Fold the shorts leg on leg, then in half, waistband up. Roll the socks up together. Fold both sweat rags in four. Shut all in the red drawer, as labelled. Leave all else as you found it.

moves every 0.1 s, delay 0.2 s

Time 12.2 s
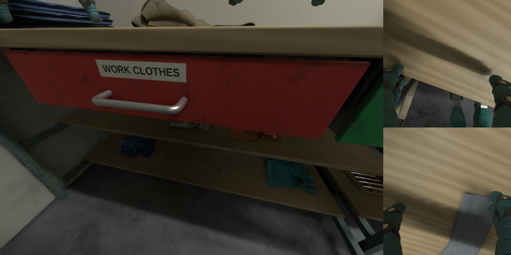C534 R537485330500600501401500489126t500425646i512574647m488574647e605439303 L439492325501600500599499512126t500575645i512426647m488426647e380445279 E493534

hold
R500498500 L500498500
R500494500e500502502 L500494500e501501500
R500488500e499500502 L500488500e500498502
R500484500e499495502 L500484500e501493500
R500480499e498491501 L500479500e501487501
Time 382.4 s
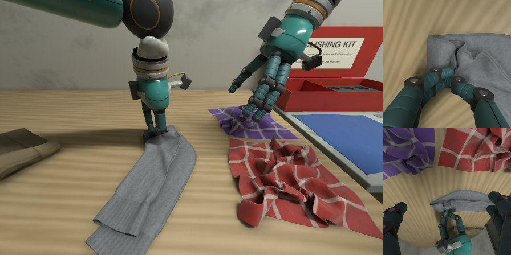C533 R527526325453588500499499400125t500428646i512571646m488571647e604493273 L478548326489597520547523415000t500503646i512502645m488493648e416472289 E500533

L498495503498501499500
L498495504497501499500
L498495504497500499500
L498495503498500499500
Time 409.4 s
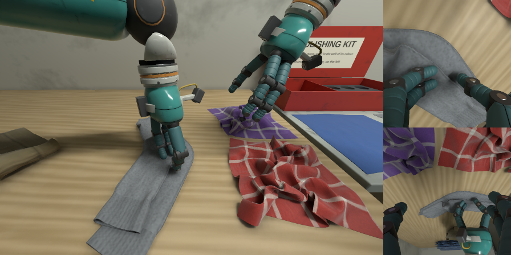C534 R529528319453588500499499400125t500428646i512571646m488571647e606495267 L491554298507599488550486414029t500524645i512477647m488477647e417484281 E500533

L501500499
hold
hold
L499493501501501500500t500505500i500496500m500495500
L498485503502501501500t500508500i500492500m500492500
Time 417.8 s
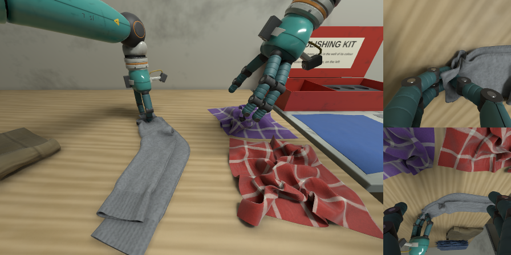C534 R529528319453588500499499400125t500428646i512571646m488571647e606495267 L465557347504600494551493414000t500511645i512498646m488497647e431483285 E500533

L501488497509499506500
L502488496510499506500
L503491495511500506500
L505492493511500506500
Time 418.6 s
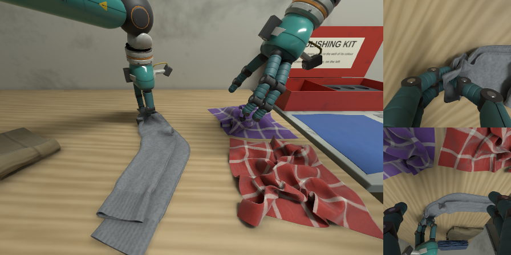C534 R529528319453588500499499400125t500428646i512571646m488571647e606495267 L467549344488597521550524417000t500511645i512498646m488497647e419476283 E500533

L506501489510500506500
L506505489508500505500
L507506489508500505500
L506506491506500504500
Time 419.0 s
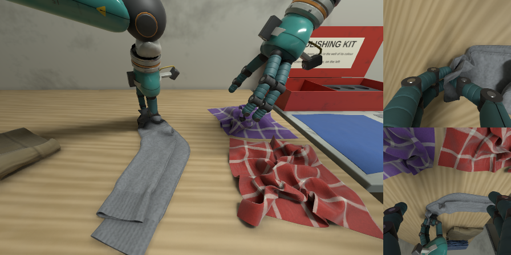C534 R529528319453588500499499400125t500428646i512571646m488571647e606495267 L469548340478591536547542422000t500510645i512498646m488497647e419474283 E500533

L505505493504500503500
L502503496
L501502498501500500500
L500501500
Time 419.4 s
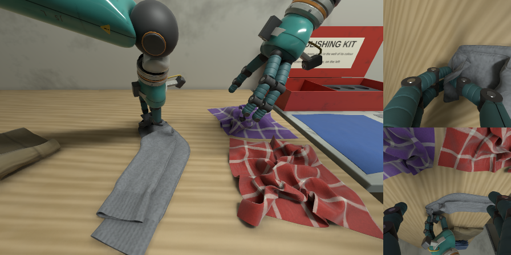C534 R529528319453588500499499400125t500428646i512571646m488571647e606495267 L472550336473585545544552427000t500510645i512498646m488497647e422475284 E500533

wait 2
L500500500
hold
L501500499
L502501497499500500500
L502502496498500500500
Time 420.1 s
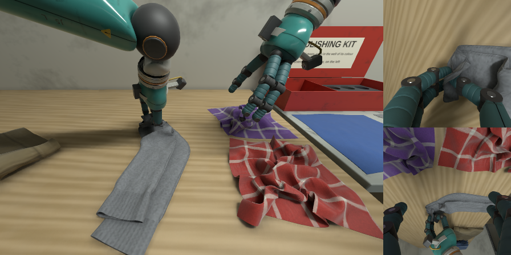C534 R529528319453588500499499400125t500428646i512571646m488571647e606495267 L472551336473585545544553427000t500510645i512498646m488497647e422476284 E500533

L502502495498500499500
L502501496498500499500
hold
hold
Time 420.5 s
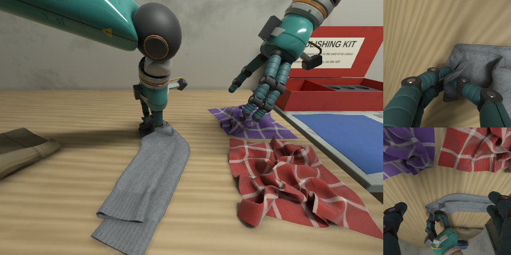C534 R529528319453588500499499400125t500428646i512571646m488571647e606495267 L473551334474586544544551426000t500510645i512498646m488497647e422476284 E500533

hold
L501500500499500499500t500479488i500514491m500519489
L501499500497500498500t500494496i500498498m500501496
L500499500495500497500t500513500i500479501m500481499
L500500500494500496500t500520501i500476501m500478499
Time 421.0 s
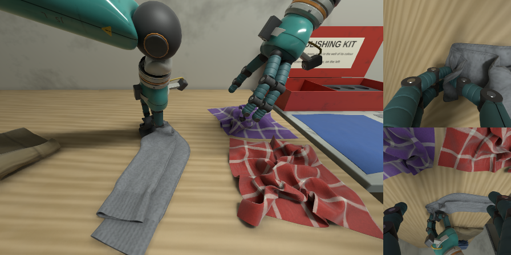C534 R529528319453588500499499400125t500428646i512571646m488571647e606495267 L473551334474587542544550425000t500510645i512498646m488497647e422476284 E500533

L500500500493500496500t500523502i500474501m500474500
L501499500493500496500t500512501i500486500m500485500
L501499499493500495500i500494500m500493500
L501500499493500495500
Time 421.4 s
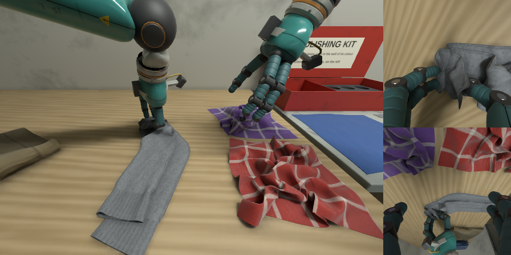C534 R529528319453588500499499400125t500428646i512571646m488571647e606495267 L473551333480592533547539421038t500529645i512474646m488474646e420475284 E500533

L501500499493500496500t500499500
L501501499493500496500
L501501499493500496500
L500500499493500496500
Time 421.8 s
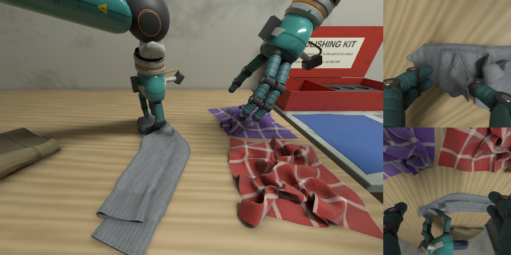C534 R529528319453588500499499400125t500428646i512571646m488571647e606495267 L474551333485596525549529418043t500531645i512471646m488471646e419476283 E500533

L501500498493500496500
L501501498493500496500
L501501498493500496500
L501501498493500495500
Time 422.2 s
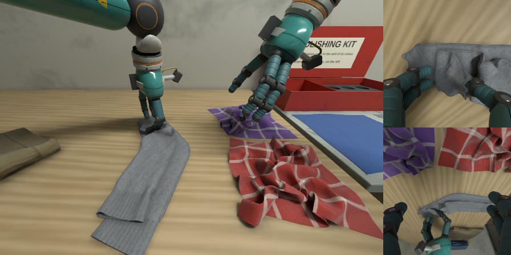C534 R529528319453588500499499400125t500428646i512571646m488571647e606495267 L474551332491599515550517415042t500530645i512471646m488471646e419476283 E500533

L501501498495500496500
L500501498496500498500
hold
hold
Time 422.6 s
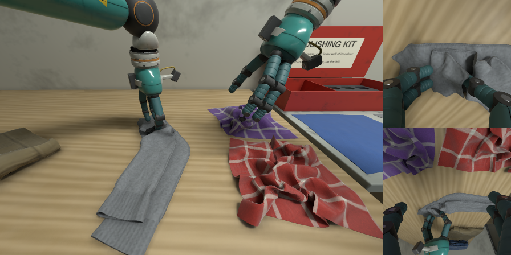C534 R529528319453588500499499400125t500428646i512571646m488571647e606495267 L475551331498600505551506414042t500530645i512471646m488471646e419478283 E500533

hold
L501500498t500501500i500499500
L503500496499500499500
L503499495498500499500
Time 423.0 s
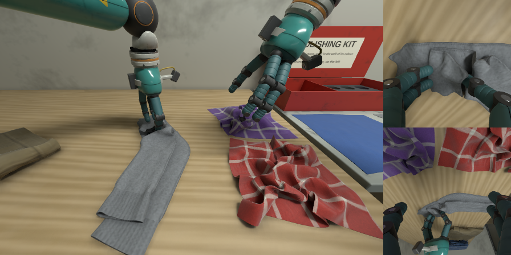C534 R529528319453588500499499400125t500428646i512571646m488571647e606495267 L475552331498600503551504414042t500530645i512471646m488471646e419478283 E500533

L503496494498500499500
L502492496498500498500
L501489499498500498500
L499486501498500499500
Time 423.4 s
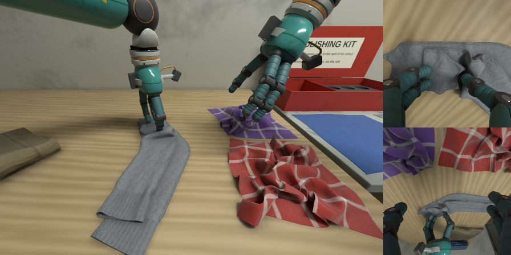C534 R529528319453588500499499400125t500428646i512571646m488571647e606495267 L476550328500600501551501414043t500531645i512470646m488471646e419478283 E500533

L498484503498500499500
L495488508498500499500
L492494514498500499500
L486497522497500499500
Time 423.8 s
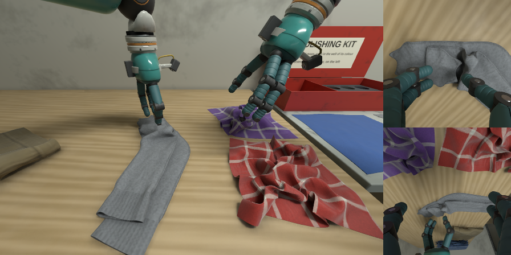C534 R529528319453588500499499400125t500428646i512571646m488571647e606495267 L476544329502600498551497414043t500531645i512470646m488471646e418475283 E500533

L482498529498500499500
L483500529499500499500
L485503525
L488508519500500500500
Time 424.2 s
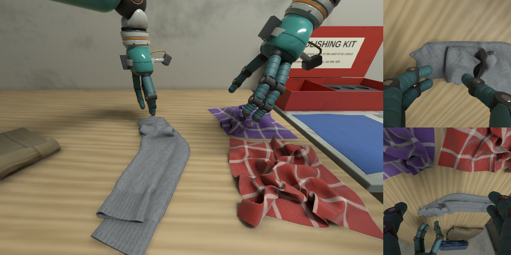C534 R529528319453588500499499400125t500428646i512571646m488571647e606495267 L470543339504600494551493414043t500531645i512470646m488471646e421475284 E500533

L491514515
L495516509
L498515504
L499514502
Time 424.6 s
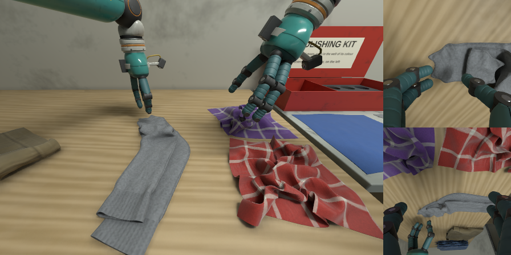C534 R529528319453588500499499400125t500428646i512571646m488571647e606495267 L465548347504600494551493414043t500531645i512470646m488471646e428477285 E500533

L500513500
L500510500
L500507500
hold
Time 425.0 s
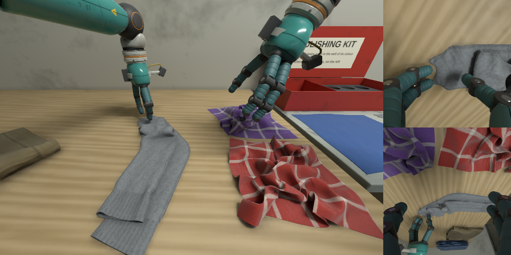C534 R529528319453588500499499400125t500428646i512571646m488571647e606495267 L465554348504600494551493414043t500531645i512470646m488471646e431481285 E500533

L500501500
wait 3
L500501500
L500502500
L500503500
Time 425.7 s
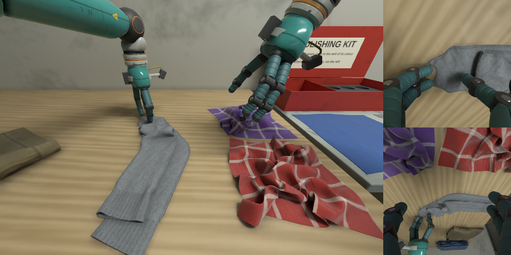C534 R529528319453588500499499400125t500428646i512571646m488571647e606495267 L465555348504600494551493414043t500531645i512470646m488471646e431482285 E500533

L500503500
L500503500
L500503499
L500503499
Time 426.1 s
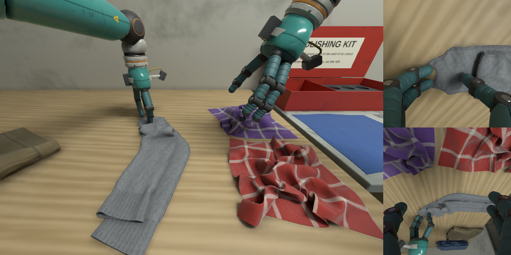C534 R529528319453588500499499400125t500428646i512571646m488571647e606495267 L465556348504600494551493414043t500531645i512470646m488471646e432482285 E500533

L500503500
L500503500
L500504500
Li500499501m500499501
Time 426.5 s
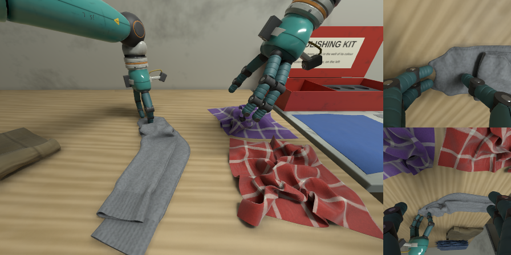C534 R529528319453588500499499400125t500428646i512571646m488571647e606495267 L465557348504600495551494414043t500531645i512471646m488471646e432483285 E500533

hold
Lm500498501
L500503499
Lm500497501
Li500498501
Lt500496500i500503501m500502501
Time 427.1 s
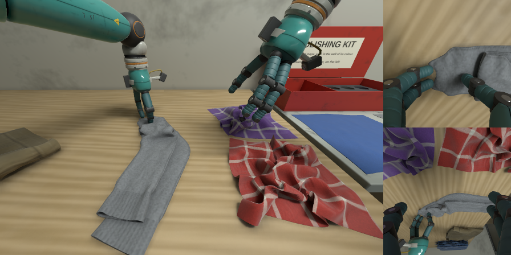C534 R529528319453588500499499400125t500428646i512571646m488571647e606495267 L465557348503600495551494414043t500531645i512471646m488471646e432483285 E500533

Lt500495500i500504500m500504500
hold
L501502499t500495500i500505500m500505500
Lt500495500
Lt500495500i500504500m500504500
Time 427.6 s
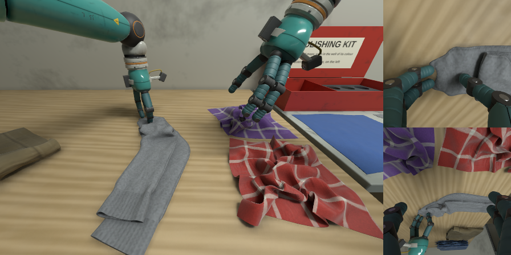C534 R529528319453588500499499400125t500428646i512571646m488571647e606495267 L464557348503600495551494414036t500526645i512473646m488473646e432483285 E500533

Lt500495500i500504500m500505500
L501503499t500495500i500504500
Lt500495500i500504500m500504500
Lt500495500i500504500m500504500
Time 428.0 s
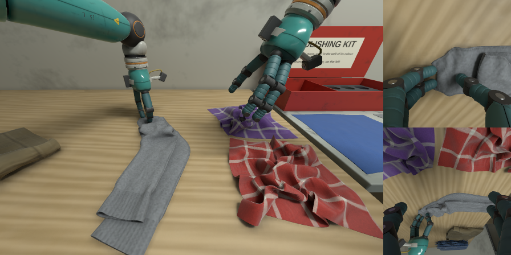C534 R529528319453588500499499400125t500428646i512571646m488571647e606495267 L465557348503600495551494414026t500521645i512477646m488478646e432483285 E500533

Lt500495500i500504500m500504500
Lt500495500i500504500m500504500
L500503499t500495500i500504500m500504500
Lt500495500i500504501m500504501
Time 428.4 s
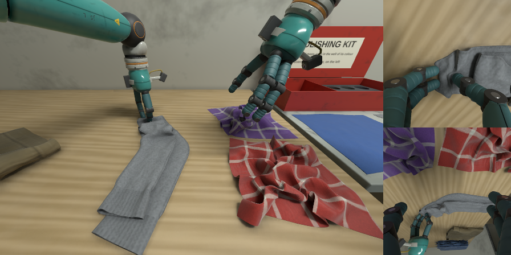C534 R529528319453588500499499400125t500428646i512571646m488571647e606495267 L465557348503600495551494414016t500515646i512481646m488482646e432483285 E500533

Lt500495500i500504501m500504501
Lt500495500i500504501m500504501
Lt500495500i500505500m500506500
Lt500494500i500506500m500506500
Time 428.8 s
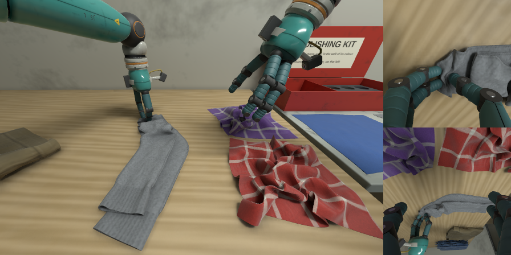C534 R529528319453588500499499400125t500428646i512571646m488571647e606495267 L465557348503600495551494414008t500510646i512484647m488486647e432483285 E500533

Lt500494500i500506500m500506500
Lt500494499i500506499m500506499
Lt500498499i500507499m500508499
L500503499i500507499
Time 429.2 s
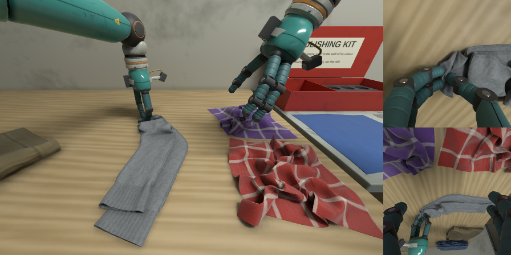C534 R529528319453588500499499400125t500428646i512571646m488571647e606495267 L465557348503600495551494414001t500507647i512489647m488489648e432483285 E500533

Li500507499m500503499
Li500508499
hold
Lt500486494i500510496m500511496
Lt500477487i500516491m500519491
Lt500470481i500522487m500524488
L500502499m500523488
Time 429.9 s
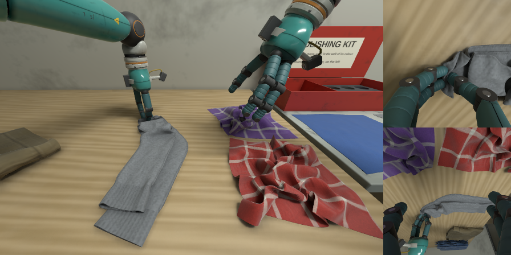C534 R529528319453588500499499400125t500428646i512571646m488571647e606495267 L465556348504600495551494414000t500508647i512493648m488491648e432483285 E500533

L500502499
hold
L500503500
hold
hold
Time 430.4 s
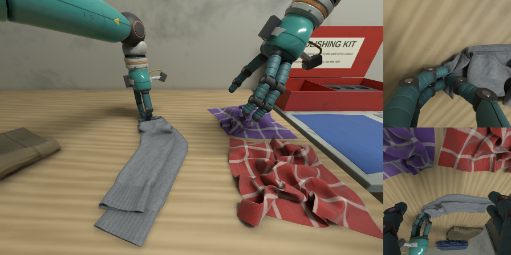C534 R529528319453588500499499400125t500428646i512571646m488571647e606495267 L465557348504600494551493414000t500506646i512494647m488492647e432483285 E500533

hold
hold
L500499500501500501500
L499497499503500502500
L499492500505500503500
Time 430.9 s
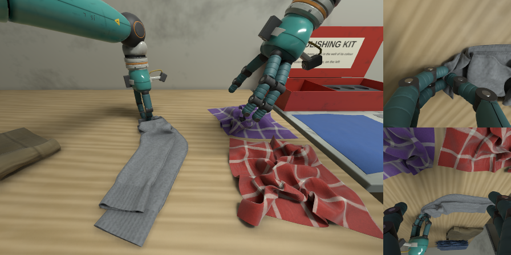C534 R529528319453588500499499400125t500428646i512571646m488571647e606495267 L465557348504600494551493414000t500506646i512494647m488492647e432483285 E500533

L500489499506500504500
L501488499507500505500
L501490498507500505500
L503490496507500504500
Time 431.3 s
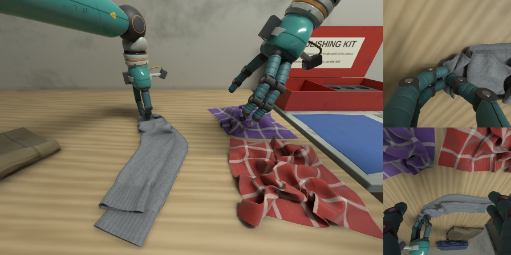C534 R529528319453588500499499400125t500428646i512571646m488571647e606495267 L465554348499600501551501414000t500506646i512494647m488492647e427480284 E500533

L504491494507500504500
L505491491507500504500
L507492489507500504500
L507495489507500504500
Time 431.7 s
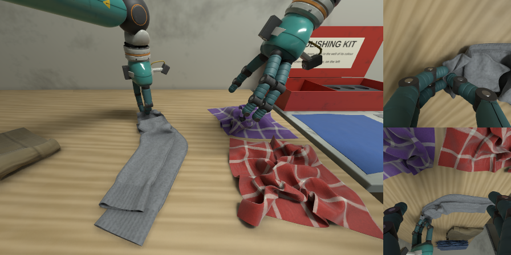C534 R529528319453588500499499400125t500428646i512571646m488571647e606495267 L465549346492599512551514415000t500506646i512494647m488492647e422476284 E500533

L507499489507500504500
L506501489506500504500
L506501489506500504500
L507501488506500504500
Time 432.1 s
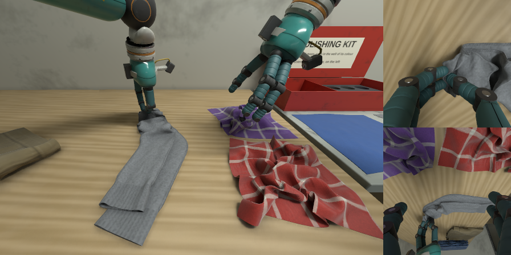C534 R529528319453588500499499400125t500428646i512571646m488571647e606495267 L468547342487596523549527417000t500506646i512494647m488492647e419473283 E500533

L507502488506500504500
L508503489505500503500
L507503490505500503500
L506505490
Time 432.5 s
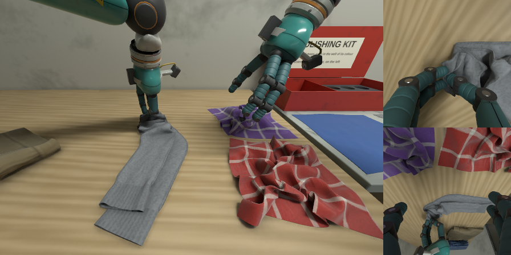C534 R529528319453588500499499400125t500428646i512571646m488571647e606495267 L471547337481593532548537420000t500506646i512494647m488492647e419472283 E500533

L505506491t500472483
L504506493
L503505495
L502503497
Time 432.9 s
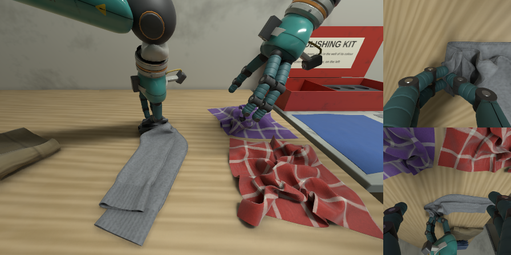C534 R529528319453588500499499400125t500428646i512571646m488571647e606495267 L474549333478591536547542422000t500506646i512494647m488492647e420473284 E500533

hold
hold
L501501499498500499500
L502501498496500498500
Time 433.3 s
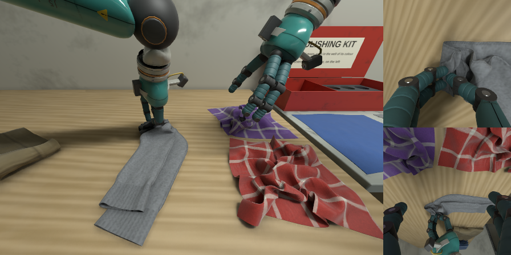C534 R529528319453588500499499400125t500428646i512571646m488571647e606495267 L474550331478591536547542422000t500506646i512494647m488492647e421474284 E500533

L502500497496500497500
L501500497496500497500
L501501499497500498500
hold
